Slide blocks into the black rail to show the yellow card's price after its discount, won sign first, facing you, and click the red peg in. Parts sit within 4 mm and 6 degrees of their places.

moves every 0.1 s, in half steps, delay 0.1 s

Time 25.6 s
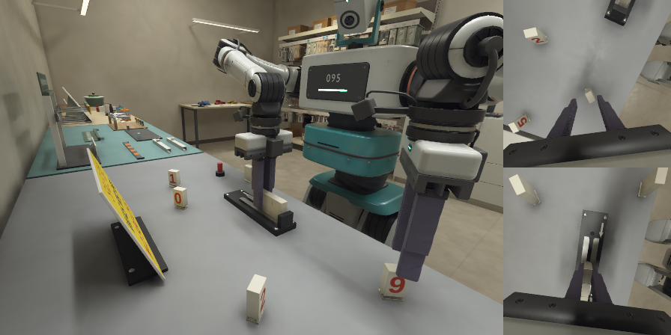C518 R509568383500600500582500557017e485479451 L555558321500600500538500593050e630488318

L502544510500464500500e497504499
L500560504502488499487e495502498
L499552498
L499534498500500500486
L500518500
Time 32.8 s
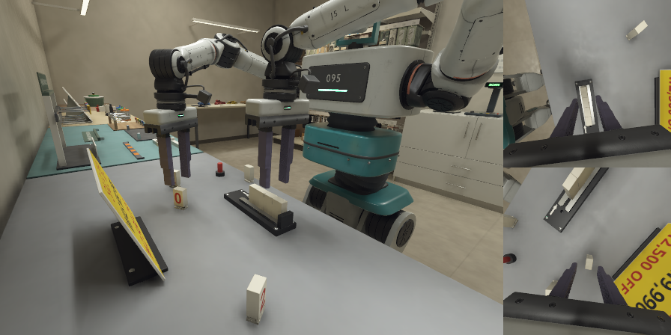C518 R457557394500600500458501409050e480474463 L516550371500600500418500443043e578460333

L551498412499500498505e576508465
L551498412e576514469
L550498415
L547496418e571532473
R500498500 L539498432e557538477
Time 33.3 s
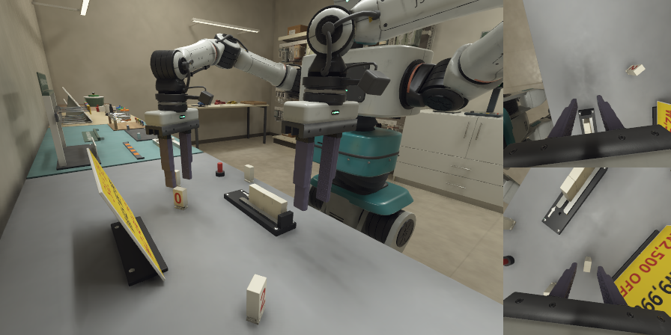C518 R457558393500600500458500409050e480474462 L530549347500600501418500443048e600464323

L527498455
L514498475497500499503
L506498489
L502500495
hold
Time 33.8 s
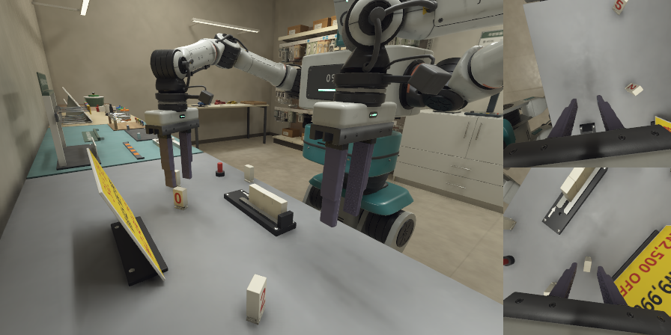C518 R457557393500600500458500409050e480474463 L537548335500600500418500443048e609470320

hold
hold
hold
hold
R500522500
R500546500500500500491
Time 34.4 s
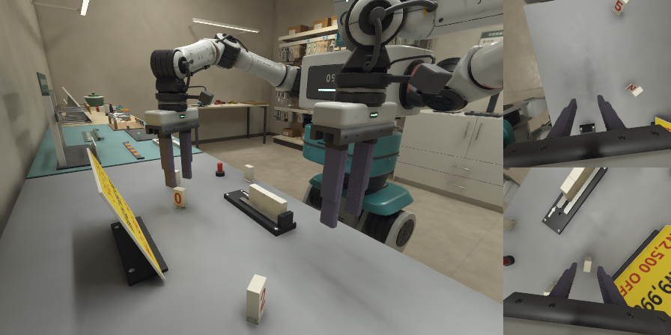C518 R457557393500600500458500409050e480474462 L537548335500600500418500443051e609470320

R500556500
R500552500500500500487
R500538500
R500524500501500502494
R500512500
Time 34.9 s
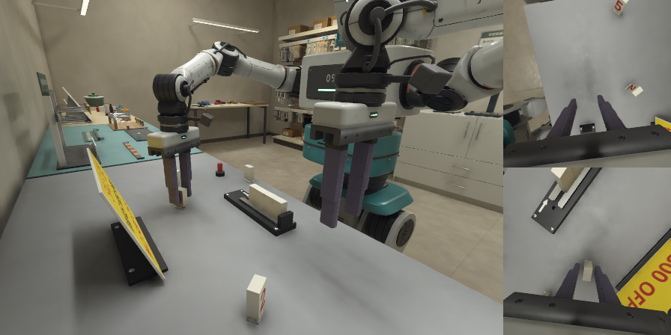C518 R457570393501600500458500409037e479480461 L537548335500600500418500443051e609470320

R502506499500500500464
R500502500
hold
hold
R500496500500496500500
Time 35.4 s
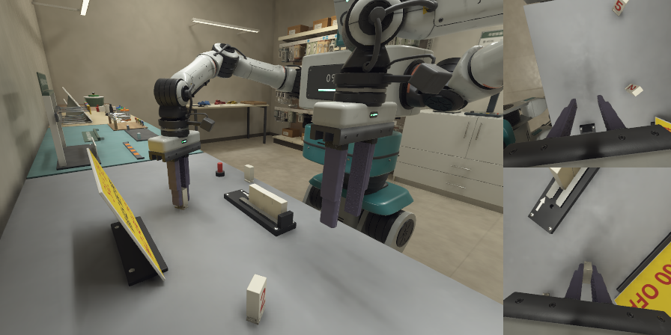C518 R457572393500600500458500409017e479481461 L537548335500600500418500443051e609470320

R500478500500482500500
R500454500498466501500
R503440501500446500500
R505438502500430500500
R515448505500424500500
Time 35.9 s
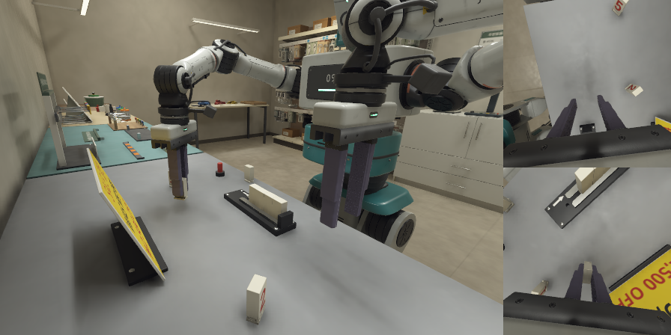C518 R458563393500600500483500401017e479478463 L537548335500600500418500443051e609470320

R527458508502422499500e502474516
R538470513502422499500
R547480515499422498500
R558490520499424498500
R563496522500424500500
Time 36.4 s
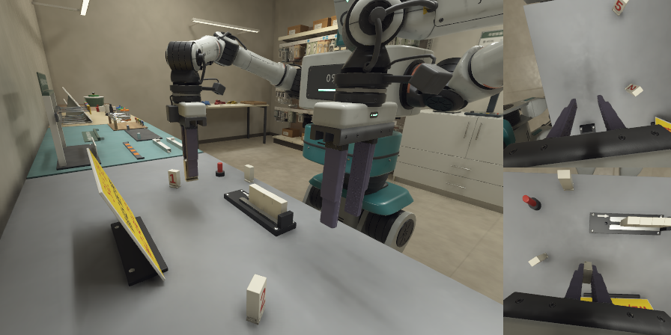C518 R466553395500600500554500416017e478472469 L537548335500600500418500443051e609470320

R567500520502422499500
R567500520502422499500
R567502520501424497500
R565504521501424497500e498496512
R552514518500424500500
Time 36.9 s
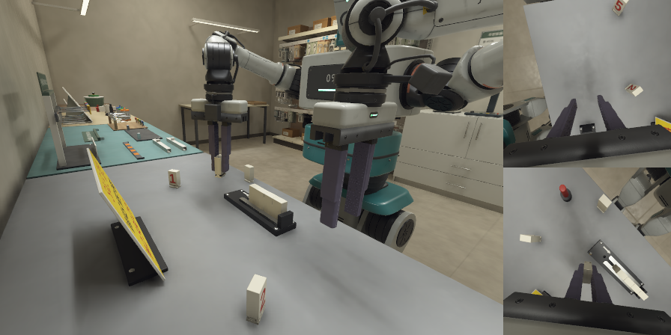C518 R484552401500600500597500474017e477470475 L537548335500600500418500443051e609470320

R542526513500424500500
R530542509501424497500
R515550505501428497500
R505544502500448500500
R503530501500470500500
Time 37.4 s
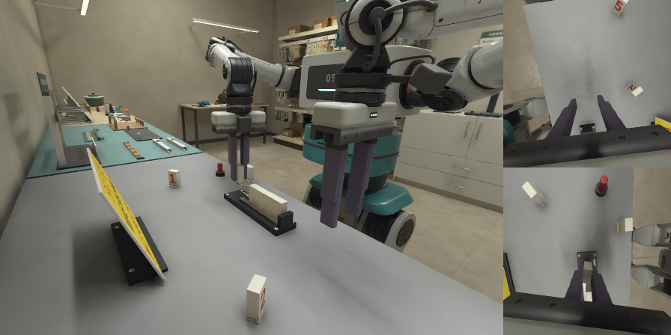C518 R494561405500600500589500545017e475476475 L537548335500600500418500443051e609470320

R500518500500486500500
R499510498
R500504500
hold
hold
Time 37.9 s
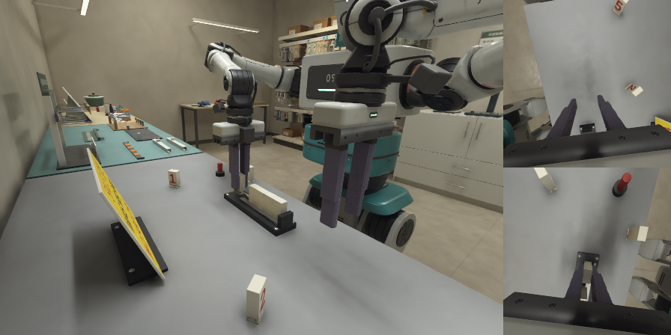C518 R494566405500600500582500557017e474479474 L537548335500600500418500443051e609470320

hold
R501510497
R503518497
R507516491
R511506485
R514504481e508496477
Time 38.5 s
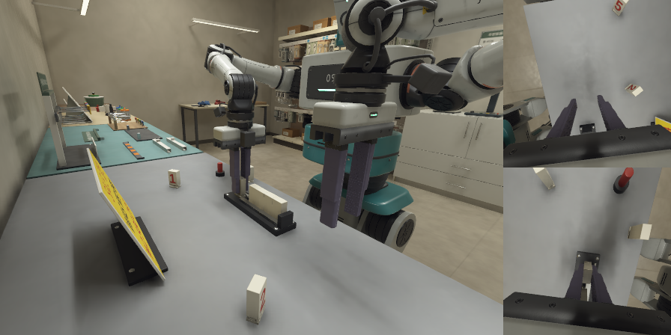C518 R495568404500600500582500557017e474480473 L537548335500600500418500443051e609470320

R515504479500498500500
R516504476
R520504475
R517504478
R513504484
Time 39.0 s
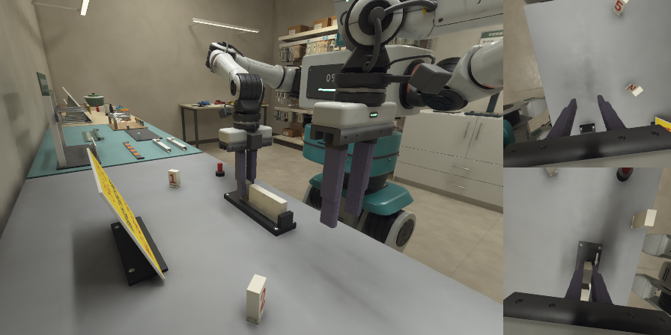C518 R499568398500600500582500558017e477479466 L537548335500600499418500443051e609470320

R507504491
L500500500
hold
hold
R503504497500500500521
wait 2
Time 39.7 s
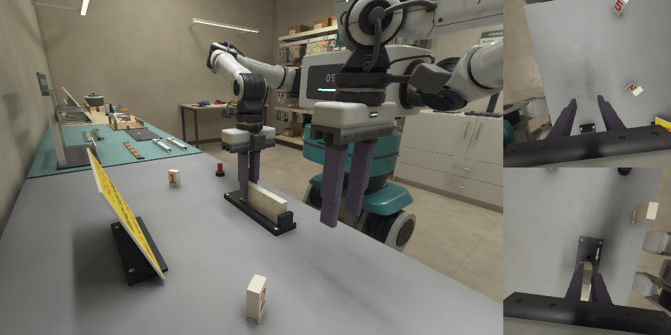C518 R500568396500600500582500558017e478480464 L537548335500600499418500443051e609470320

hold
hold
hold
R501484502
R500456500
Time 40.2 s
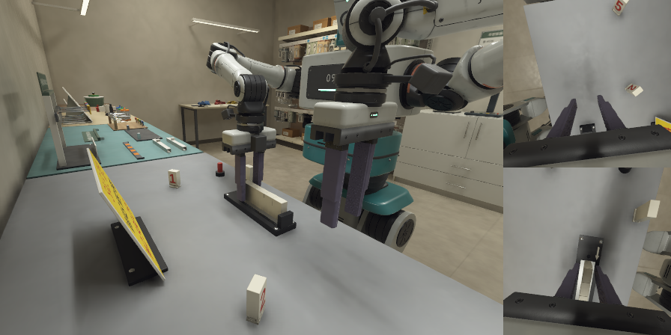C518 R501569395500600500582500558038e478480463 L537548335500600500418500443051e609470320

R497432508
R489420522
R481438544500500500503
R470476570
R461504589502500499505e478500593
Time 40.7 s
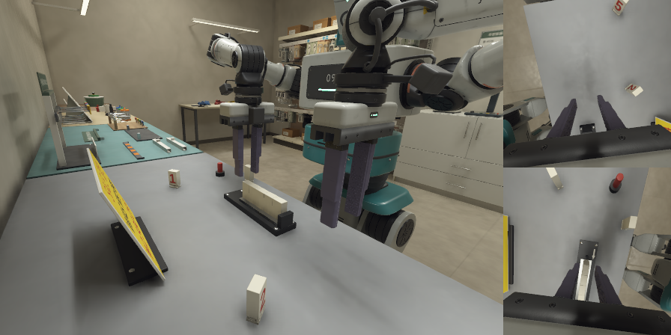C518 R499552400499600500582501558038e477472471 L537548335500600500418500443051e609470320

R459512595e484502597
R460514594e490506597
R460514594e495512599
R460512592500500500505e501516599
R460512594e508520600
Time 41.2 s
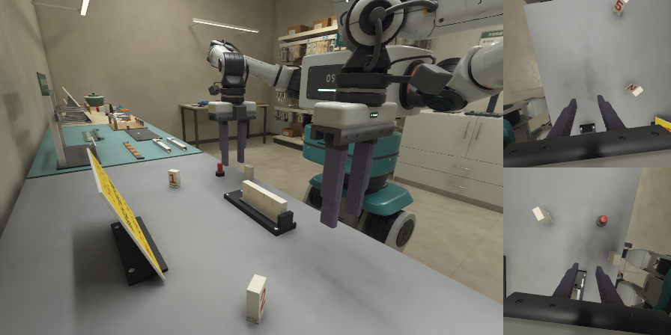C518 R488555426500600500582500558043e473474498 L537548335500600500418500443051e609470320

R462514591e514522594
R462514587e520522587
R468510571
R480506547
R489502526503500501503
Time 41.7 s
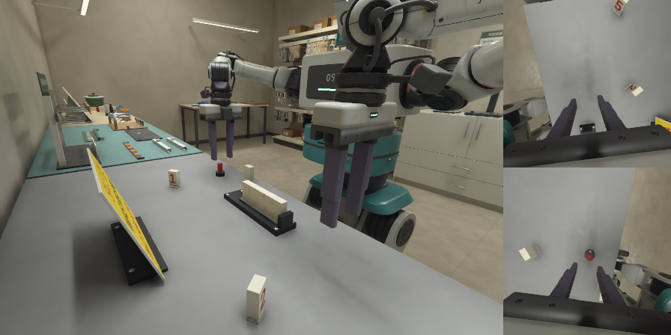C518 R477558449500600499582501558048e477480524 L537548335500600500418500443051e609470320

R495502513
hold
hold
hold
R500500500
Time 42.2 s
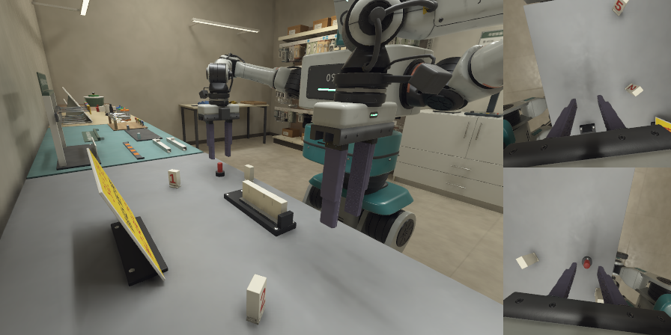C518 R476559453500600500582500558051e479481527 L537548335500600500418500443051e609470320

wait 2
R497524503499502498493
R496546506499502498486
R496546506500500500500
R499534503500500500485
R500522500500500500500
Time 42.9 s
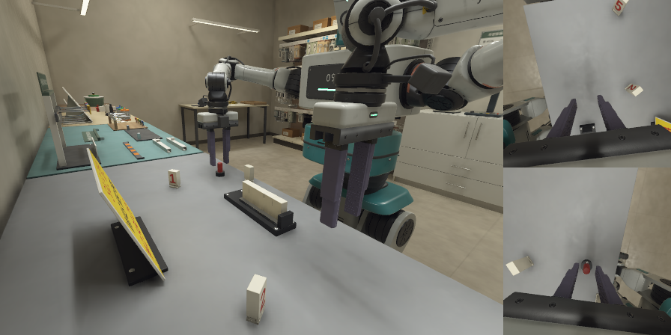C518 R475566454500600500582500557037e478484528 L537548335500600500418500443051e609469320

R500512500
R500504500
hold
R500498500500500500464
hold
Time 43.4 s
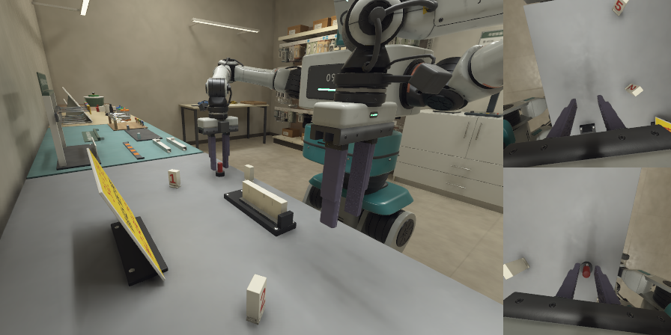C518 R475569454500600500582500557036e478485527 L537548335500600500418500443051e609469320

hold
hold
R500496500
R500472500
R501444497
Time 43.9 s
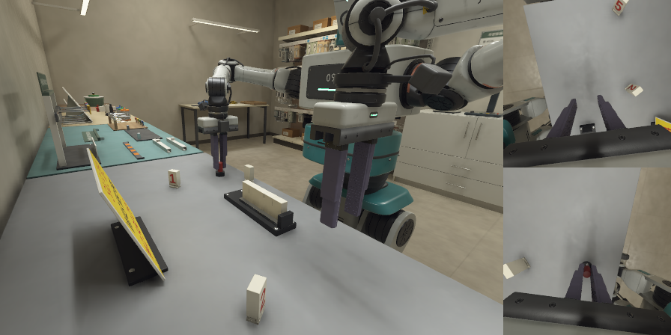C518 R475568454500600500582500557016e478485527 L537548335500600500418500443051e609470320

R506424483e503466490
R514420464e496456469
R525444438e485460437
R531474416e478468414
R535492406e480474402
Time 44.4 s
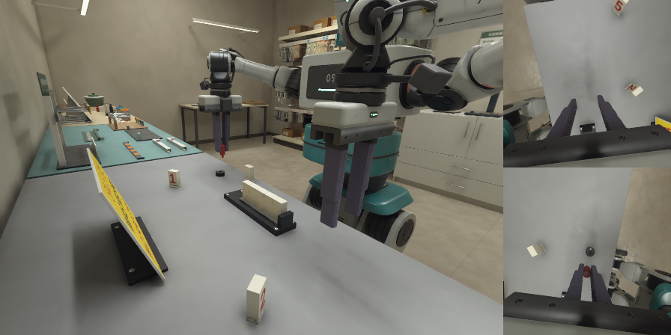C518 R479551444500600500582500557016e477476521 L537548335500600499418500443051e609470320

R536498403
R539500404
R537502405
R535504406
R535512410e511496405
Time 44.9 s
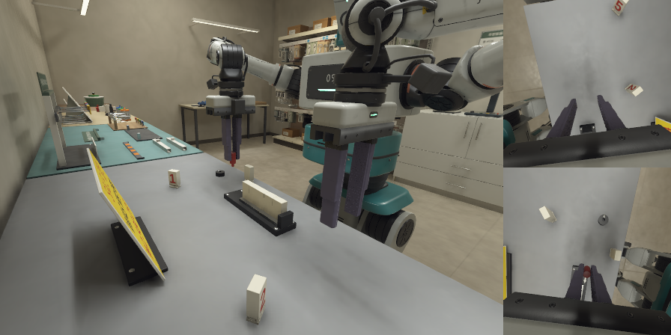C518 R489550417500600501582499557016e474472492 L537548335500600499418500443051e609470320

R528538430
R517562456
R505558481
R500538496498500501500
R500520500
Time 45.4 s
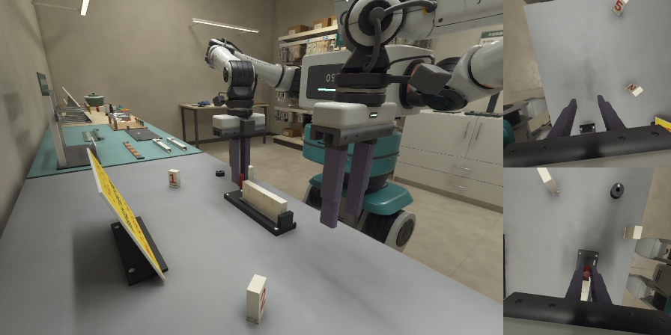C518 R495562404501600500582499557016e475476474 L537549335500600499418500443051e609470320

R500508500
R500504500
hold
hold
hold
R506504493
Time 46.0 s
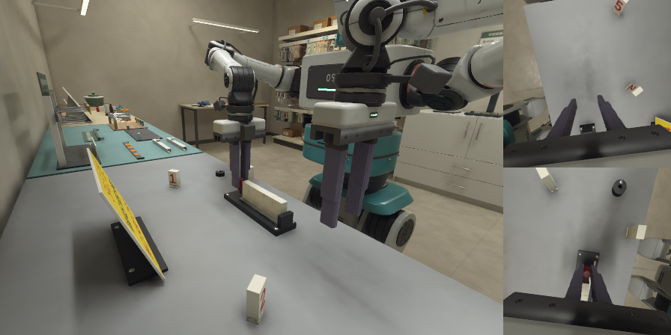C518 R495564404500600500582500557016e475477474 L537548335500600500418500443051e609470320

R510510487
R506514489
R500514496
R500514500
R500514500
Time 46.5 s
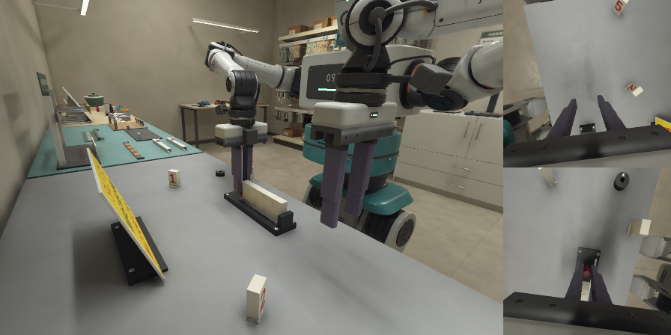C518 R496567402500600500582500557016e475479471 L537548335500600500418500443051e609470320

R501518502
R501520502
R501524502
R501528502
hold
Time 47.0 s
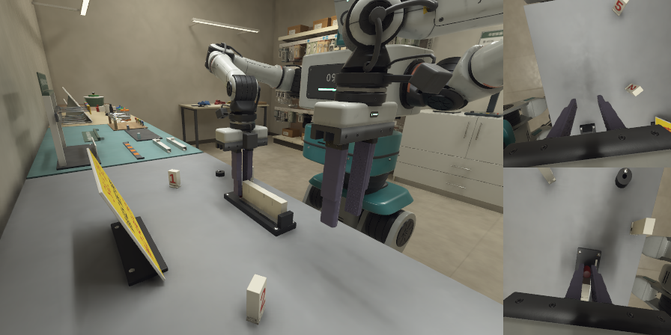C518 R496569402500600499582501557016e475480471 L537548335500600499418500443051e609469320

hold
R501514502
R501508502
R501502502
R501498502
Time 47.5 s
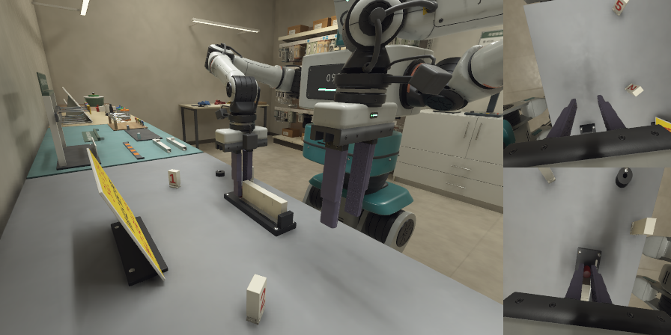C518 R496569402500600500582500557016e475480471 L537549335500600500418500443051e609470320

R501496502
hold
hold
R501496502500500500522
hold
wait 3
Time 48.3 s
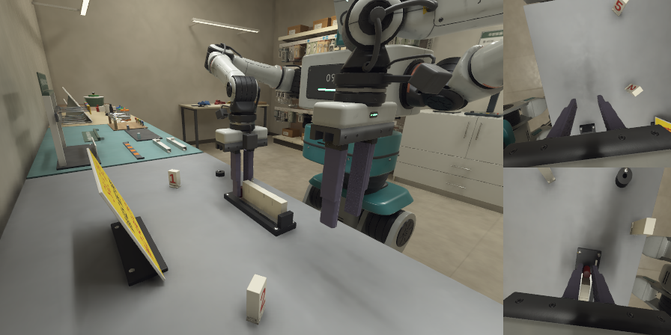C518 R496569402500600500582500557033e475480471 L537548335500600500418500443051e609469320

hold
R499484498
R500454500
R494426507
R486410519e507454532
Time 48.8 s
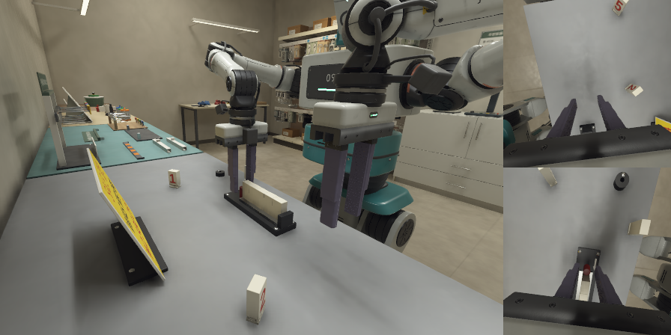C518 R496564402500600500582500557038e475478472 L537548335500600500418500443051e609470320

R473420539502500499505e501458551
R455444566
R445464583500500500509
R440470587
R447474578502500499512
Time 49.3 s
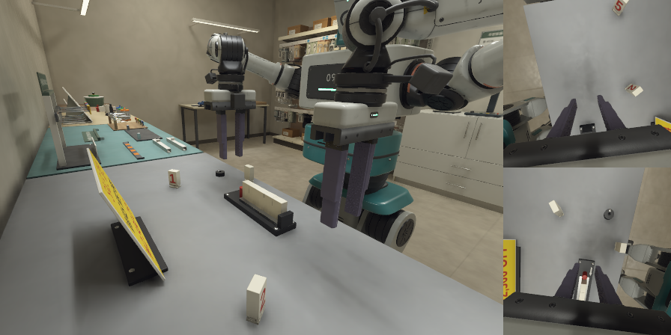C518 R487546415500600499582500557038e474470490 L537548335500600500418500443051e609469320

R458480562
R473488539
R487494516
hold
hold
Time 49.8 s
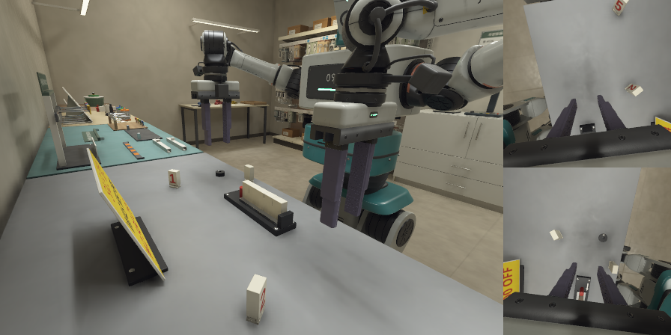C518 R477541430501600500582500557050e474471505 L537548335500600500418500443051e609470320

hold
hold
hold
hold
hold
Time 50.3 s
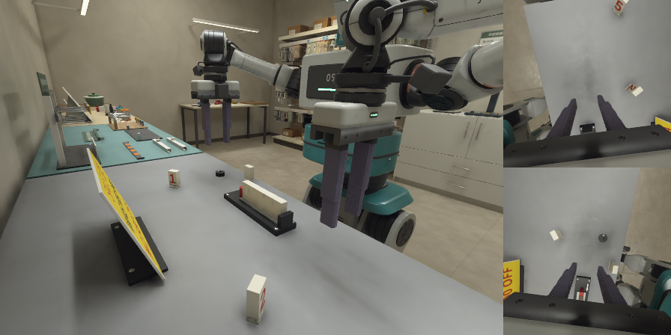C518 R477541429500600500582500557050e474471504 L537548335500600500418500443051e609469320

hold
hold
hold
hold
hold
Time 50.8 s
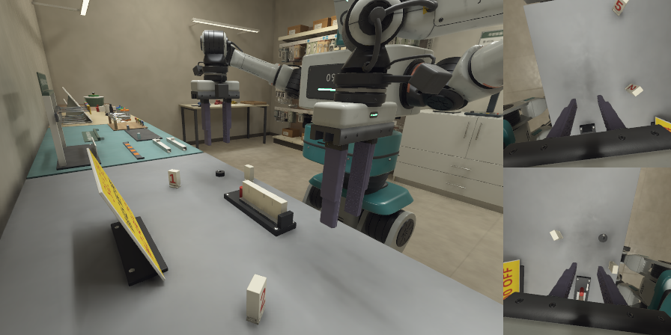C518 R477541429500600500582500557050e474471504 L537548335500600500418500443051e609469320

done
